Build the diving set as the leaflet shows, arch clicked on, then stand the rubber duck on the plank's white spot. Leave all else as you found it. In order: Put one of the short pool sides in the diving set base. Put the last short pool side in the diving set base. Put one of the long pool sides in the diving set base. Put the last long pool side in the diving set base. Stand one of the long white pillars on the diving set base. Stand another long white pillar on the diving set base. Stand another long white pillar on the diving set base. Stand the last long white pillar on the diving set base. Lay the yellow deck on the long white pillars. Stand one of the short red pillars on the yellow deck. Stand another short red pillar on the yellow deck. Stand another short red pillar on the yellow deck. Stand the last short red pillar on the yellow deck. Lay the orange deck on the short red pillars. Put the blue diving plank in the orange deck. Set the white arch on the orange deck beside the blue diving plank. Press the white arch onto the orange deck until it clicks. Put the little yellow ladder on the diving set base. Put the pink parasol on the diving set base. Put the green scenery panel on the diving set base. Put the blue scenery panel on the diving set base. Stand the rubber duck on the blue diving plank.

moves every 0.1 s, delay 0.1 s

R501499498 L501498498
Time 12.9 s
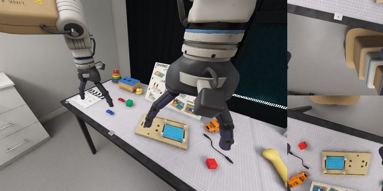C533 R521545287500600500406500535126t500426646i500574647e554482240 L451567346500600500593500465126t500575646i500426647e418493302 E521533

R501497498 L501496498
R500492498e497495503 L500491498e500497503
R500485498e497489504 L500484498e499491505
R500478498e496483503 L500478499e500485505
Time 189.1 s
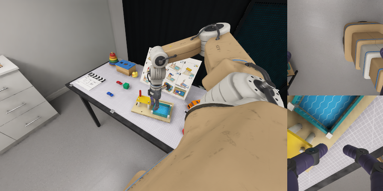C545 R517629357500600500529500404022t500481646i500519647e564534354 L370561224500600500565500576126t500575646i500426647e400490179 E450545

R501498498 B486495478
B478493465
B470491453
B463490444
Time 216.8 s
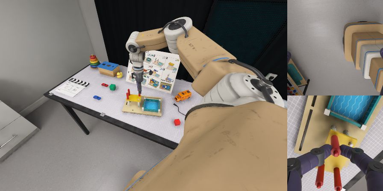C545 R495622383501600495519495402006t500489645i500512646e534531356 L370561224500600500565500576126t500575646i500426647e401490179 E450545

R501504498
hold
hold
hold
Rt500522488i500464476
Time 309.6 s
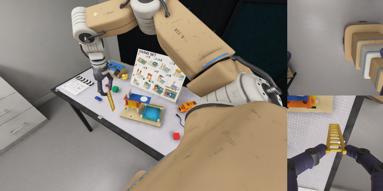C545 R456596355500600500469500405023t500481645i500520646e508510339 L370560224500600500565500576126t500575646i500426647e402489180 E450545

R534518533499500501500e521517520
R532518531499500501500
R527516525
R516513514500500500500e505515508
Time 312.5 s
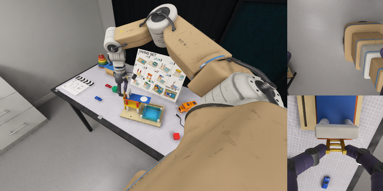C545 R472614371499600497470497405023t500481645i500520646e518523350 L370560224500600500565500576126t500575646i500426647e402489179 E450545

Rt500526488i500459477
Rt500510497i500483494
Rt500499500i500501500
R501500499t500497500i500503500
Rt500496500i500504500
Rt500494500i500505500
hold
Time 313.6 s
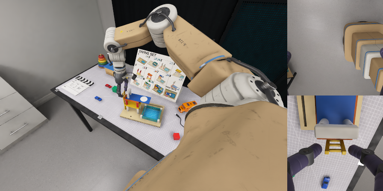C545 R472614371499600497470497405038t500473646i500527647e518523350 L370560224500600500565500576126t500575646i500426647e402489179 E450545

R509465501500504500500t500493501i500507500
R518460503500508500500t500494500
R527470506500512499500
R534485509500516499500
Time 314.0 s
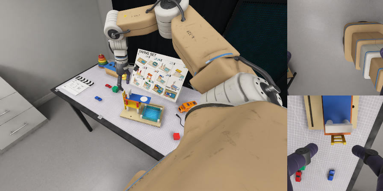C545 R476599372498600498463498407051t500466646i500533647e524516349 L370560224500600500565500576126t500575646i500426647e402489179 E450545

R538495510500518499500
R539500510500518499500
R539508510501518499500
R537518509501517499500
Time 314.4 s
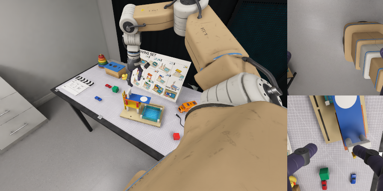C545 R492598377499600499440498420052t500466646i500534647e537515352 L370560224500600500565500576126t500575646i500426647e401489179 E450545

R535529509501517499500
R531536508500515500500e519519505
R528537507500513500500
R524532505501511500500
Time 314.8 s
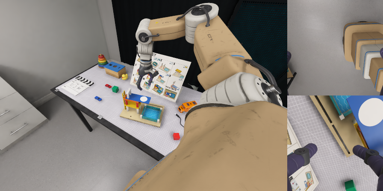C545 R506611381500600499423499436052t500466646i500534647e549522355 L370560224500600500565500576126t500575646i500426647e401489179 E450545

R518524503501508500500
R512516502501506500500
R506507501
hold
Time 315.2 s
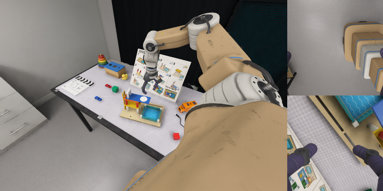C545 R513621383500600500416500446052t500466646i500534647e554528356 L370560224500600500565500576126t500575646i500426647e401489179 E450545

hold
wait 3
R500497498
hold
hold
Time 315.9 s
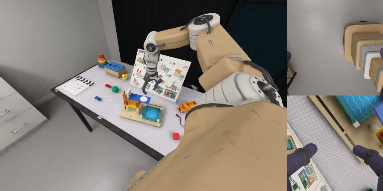C545 R513621383500600500416500446052t500466646i500534647e554529356 L370560224500600500565500576126t500575646i500426647e401489179 E450545

R500499499
hold
B498500497
B488500486
B475501470
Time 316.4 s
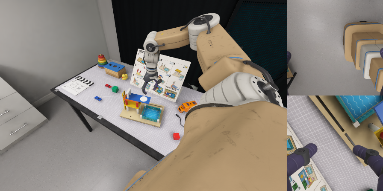C545 R513622383500600500416500446052t500466646i500534647e554529355 L370560224500600500565500576126t500575646i500426647e402489179 E450545

B462502455
B451503442
B444504433
B442504431
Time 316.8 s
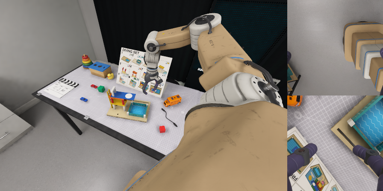C545 R514621382500600500416500446052t500466646i500534647e556528355 L371560224500600500565500576126t500575646i500426647e402489177 E450545

B442504431
B449504439
B458503450
B469501464
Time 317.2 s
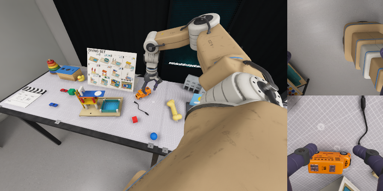C545 R512621383499600500416500446052t500466646i500534647e557529353 L370560224500600500565500576126t500575646i500426647e401490180 E450545

B483500480
B491498489
B488493482
B478486467
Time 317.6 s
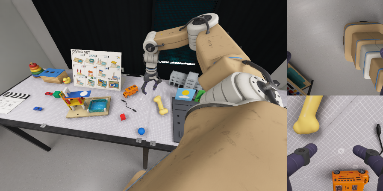C545 R512621383500600500416500446052t500466646i500534647e553529356 L369560225500600500565500576126t500575646i500426647e401490181 E450545

B467480452
B458475441
B453472434
B452472431
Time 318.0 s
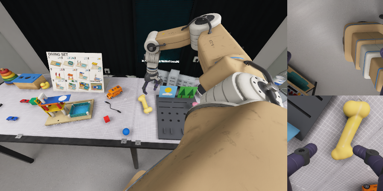C545 R514621382500600500416500446052t500466646i500534647e562529354 L371560224500600500565500576126t500575646i500426647e405489180 E450545

B454473433
B460476442
B468480453
B480488471
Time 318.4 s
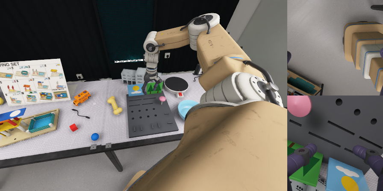C545 R512622382500600500416500446052t500466646i500534647e553529355 L370560224500600500565500576126t500575646i500426647e401490179 E450545

B491494487
hold
hold
hold
